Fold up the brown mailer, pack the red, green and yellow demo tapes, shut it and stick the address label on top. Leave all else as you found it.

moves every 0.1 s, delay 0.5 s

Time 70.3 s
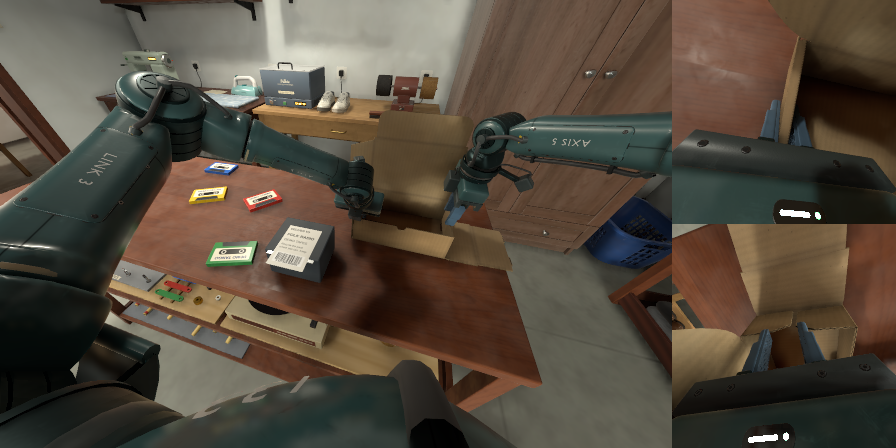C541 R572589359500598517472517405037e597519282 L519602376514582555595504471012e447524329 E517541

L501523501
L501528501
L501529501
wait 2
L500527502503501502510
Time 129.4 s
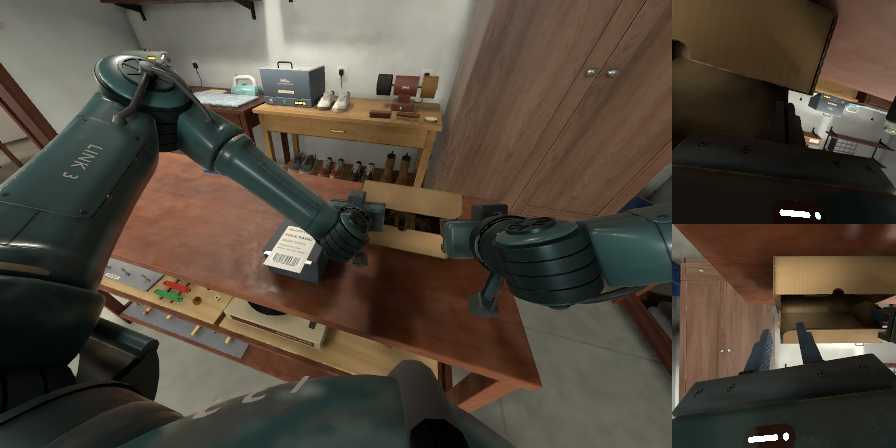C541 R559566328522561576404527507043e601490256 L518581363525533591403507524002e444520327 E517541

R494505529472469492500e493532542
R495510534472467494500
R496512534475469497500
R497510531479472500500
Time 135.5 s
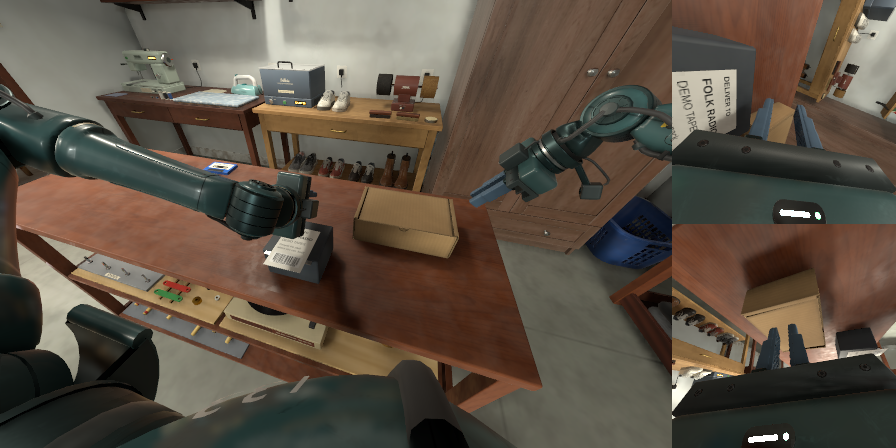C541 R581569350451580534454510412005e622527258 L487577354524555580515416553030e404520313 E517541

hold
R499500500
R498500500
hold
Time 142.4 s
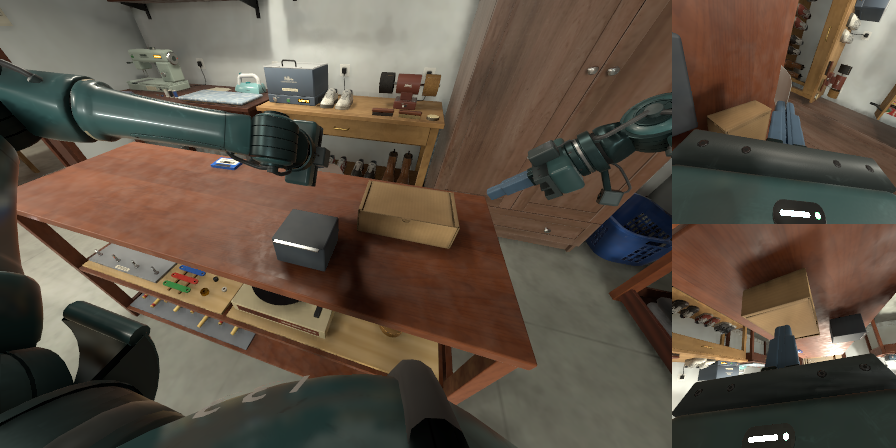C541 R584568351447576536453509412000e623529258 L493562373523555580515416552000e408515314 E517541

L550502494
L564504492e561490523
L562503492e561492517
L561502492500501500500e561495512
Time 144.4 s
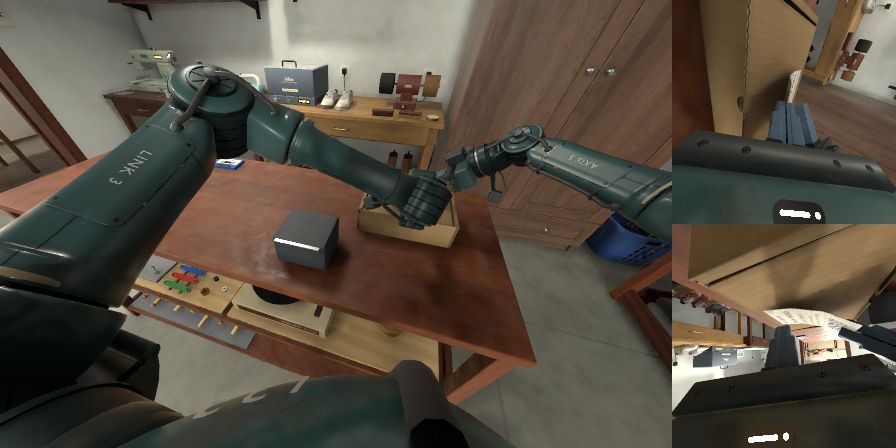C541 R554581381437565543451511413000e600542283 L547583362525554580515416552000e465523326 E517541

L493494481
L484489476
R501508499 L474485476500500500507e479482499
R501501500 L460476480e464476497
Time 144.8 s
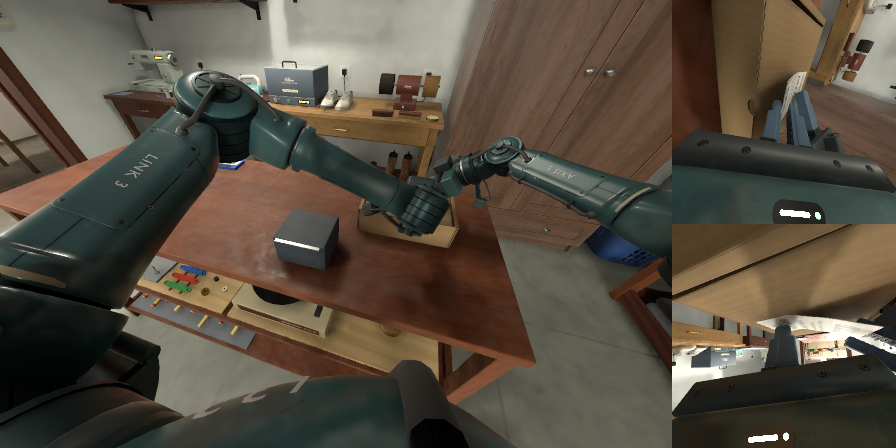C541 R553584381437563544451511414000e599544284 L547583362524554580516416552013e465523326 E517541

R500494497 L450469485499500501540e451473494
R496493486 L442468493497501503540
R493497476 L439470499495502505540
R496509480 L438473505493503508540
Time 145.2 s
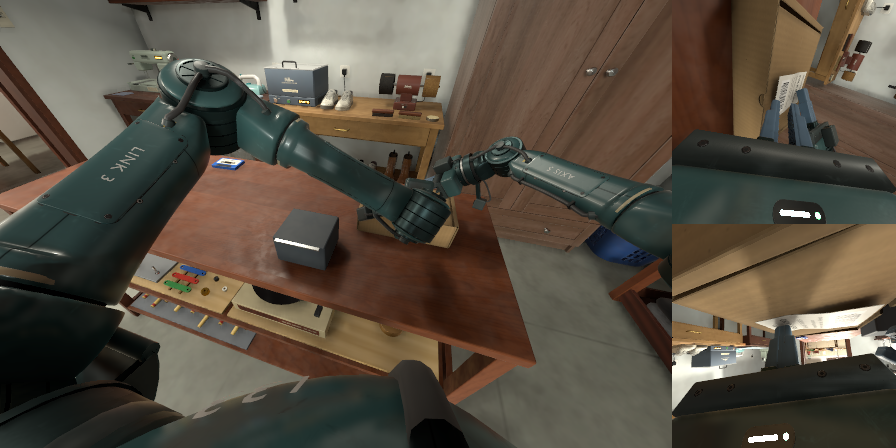C541 R553584381436563544451511414000e599544284 L540578352525554580516416552014e460518326 E517541

R498515492 L438474509492505509540
R500512499 L437476511491505510540e428500466
R500509499 L441478511492505509540e439506466
R501501500 L464487507495504505536e464508478
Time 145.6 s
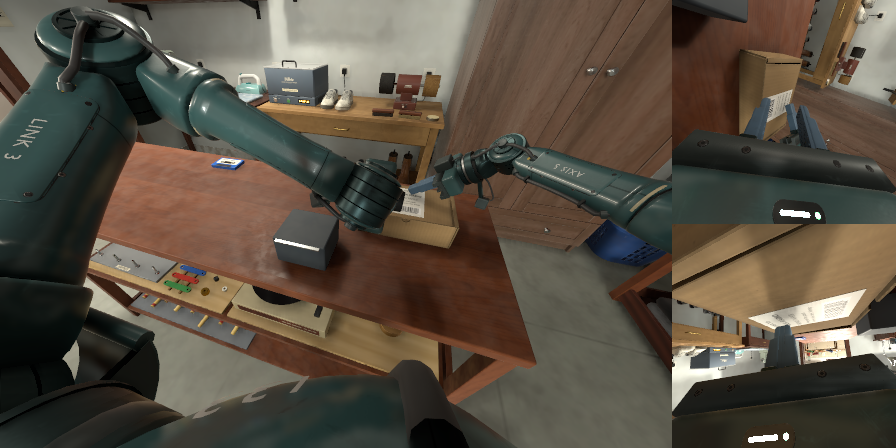C541 R552583376437564544451511413000e604542280 L517566348524558578520418554047e435509322 E517541

R500494497 L486496504498501502500
R495493483e512488489
R492497470e520486481
R493508476
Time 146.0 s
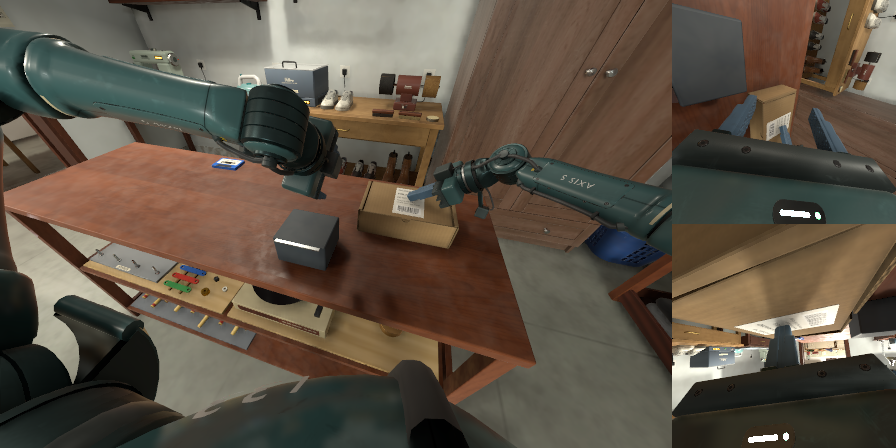C541 R551585374437563544451511414000e606543279 L491555352521569569535428561083e406509309 E517541

R497515490
R499513499
R501507499
R501495500
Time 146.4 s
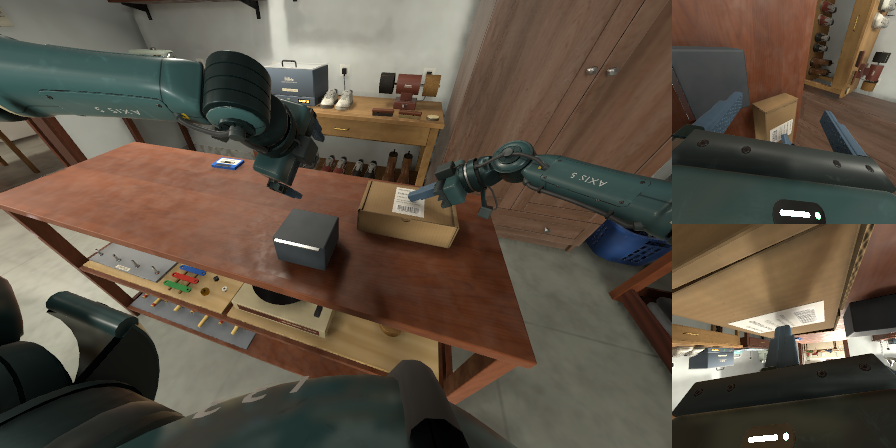C541 R549583367437565544451511414000e611538274 L488554353521571568537430562110e402510307 E517541

R504481499
R518466491
R536463480 L500499499
R545466472499502498500
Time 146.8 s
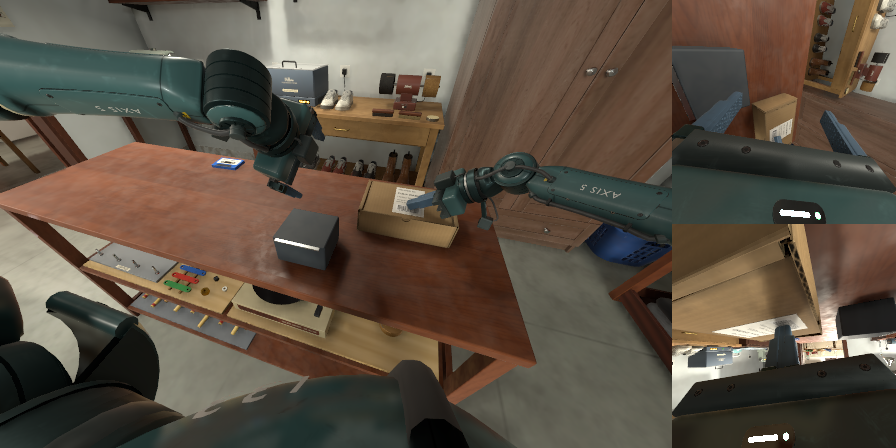C541 R548585365437564544451511414000e612539273 L488554353521570568536430561110e402510307 E517541

R544469467498505495540e524477461
R541474461496508492540e522474456
R540477457495510490540e519476453
R540480456496511489540e516481452
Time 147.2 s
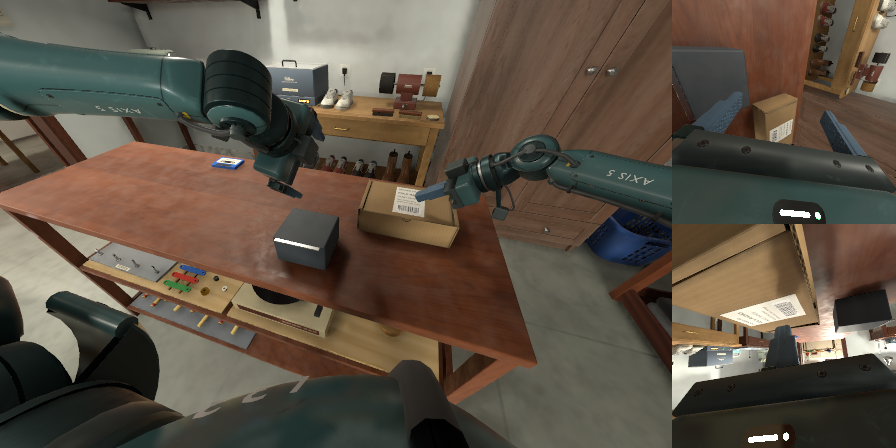C541 R556574360437565544451511414000e617534267 L488554353521571568536430562110e402510307 E517541

R540480456496512489540
R540479455496513489540
R537481458497512489540
R523489474498507493540
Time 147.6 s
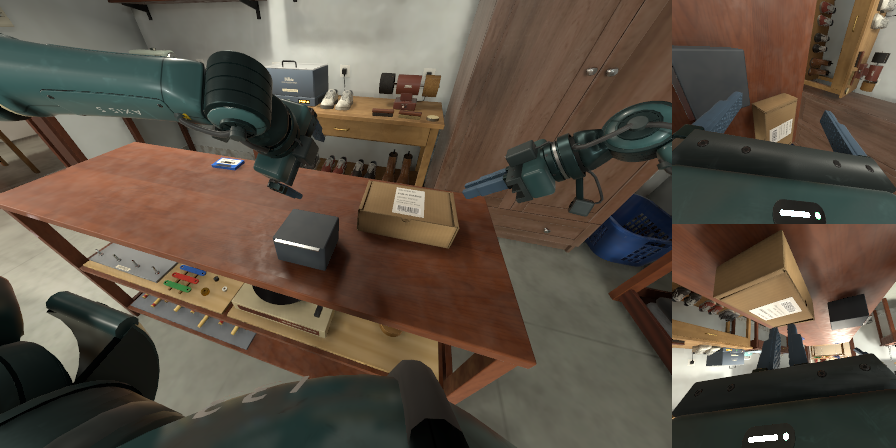C541 R573563344449572547443512419021e626525249 L488554353521570568537430562110e402510307 E517541

R509496491499503497540
R502500500499501499540
R500500500499500500535
hold
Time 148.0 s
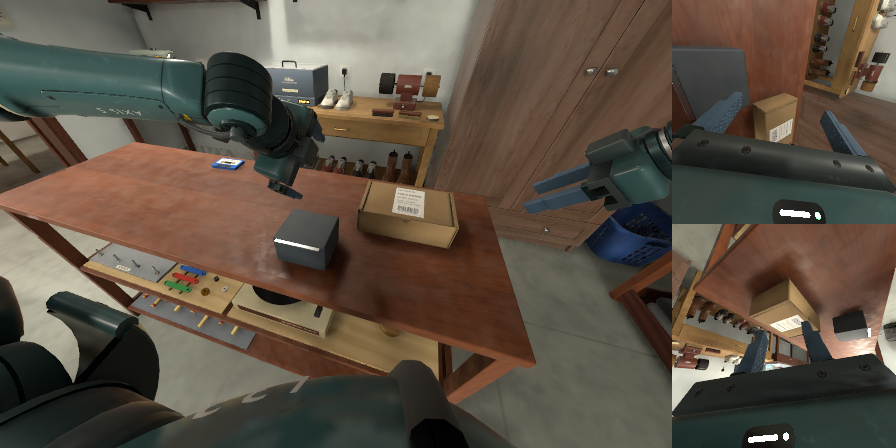C541 R589554326469581551432519429057e631522229 L488554353521571568536430562110e402510307 E517541

hold
hold
hold
R501500500
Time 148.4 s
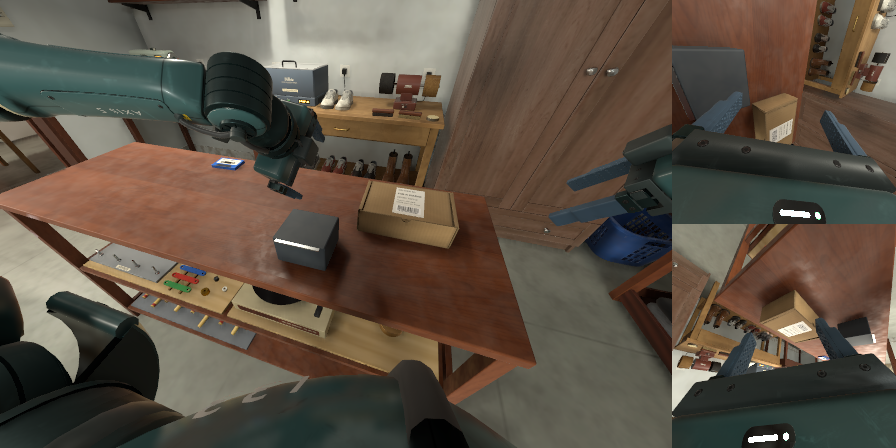C541 R592553323473582550430519431093e632522227 L488554353520571568536430562110e402510307 E517541

L500499499
R501500499
hold
hold
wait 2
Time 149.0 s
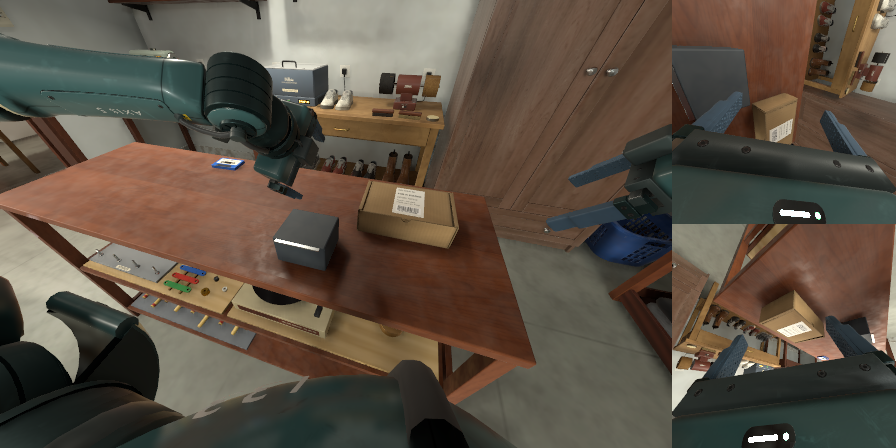C541 R592553323473582550431519431110e632522227 L488554353520571568536430562110e402510307 E517541

hold
hold
hold
hold
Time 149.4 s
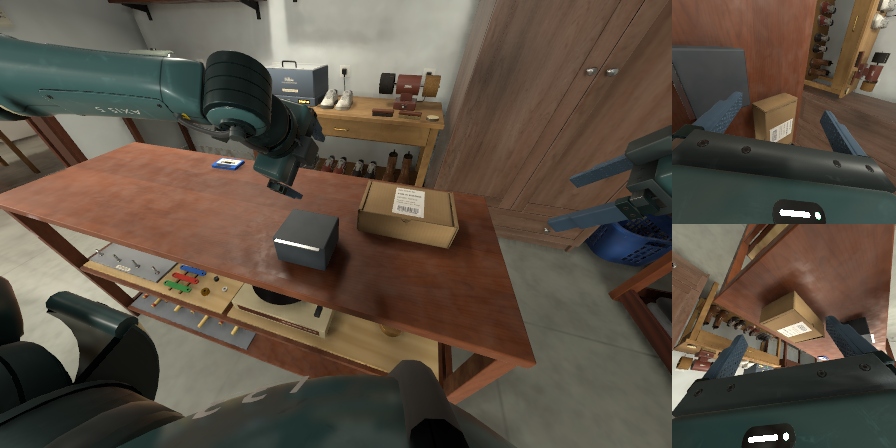C541 R592553323473582550431519431110e632522227 L488554353520571568536430562110e402510307 E517541

hold
hold
hold
hold
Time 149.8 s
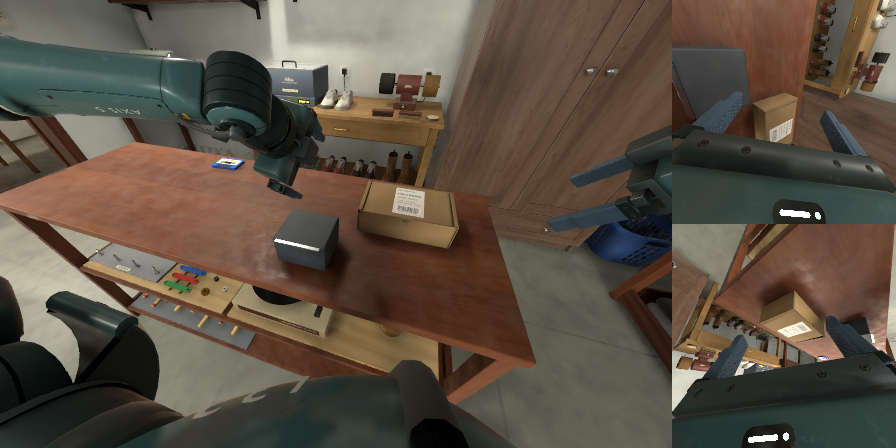C541 R592553323473582550431519431110e632522227 L488554353520571568536430562110e402510307 E517541

hold
hold
hold
hold
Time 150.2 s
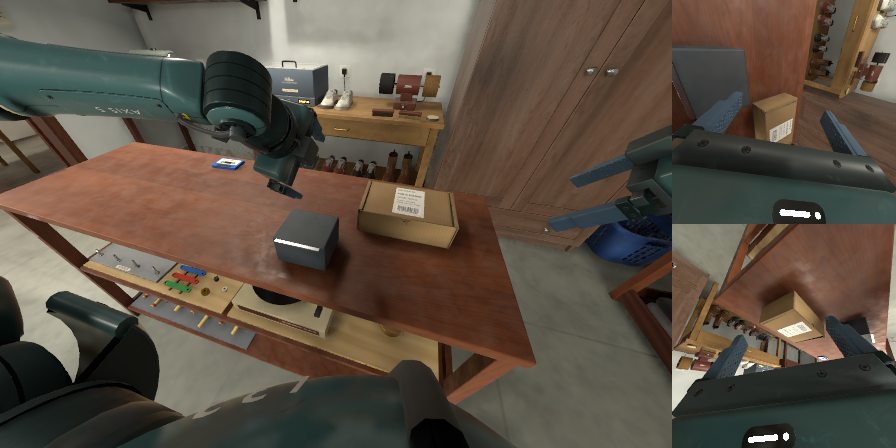C541 R592553323473582550431519431110e632522227 L488554353520571568536430562110e402510307 E517541

done
